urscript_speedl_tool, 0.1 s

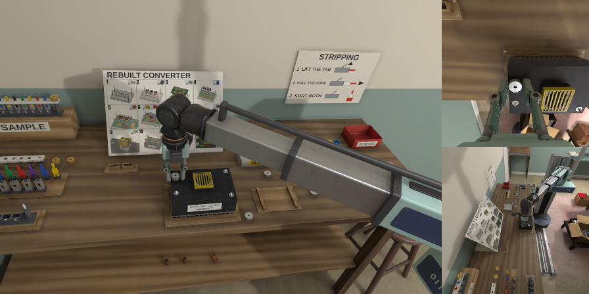R -78 647 624, 0 100 0, 98 0 21, 29. Base. Camera 753, 6 64 76, 100 -9 0

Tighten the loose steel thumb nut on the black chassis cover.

speedl(in_tool([0.000, 0.000, 0.000, 0.00, 0.00, -1.14]), a=5)
rq_move(177)
set_base([0.000, 0.000, 0.00])
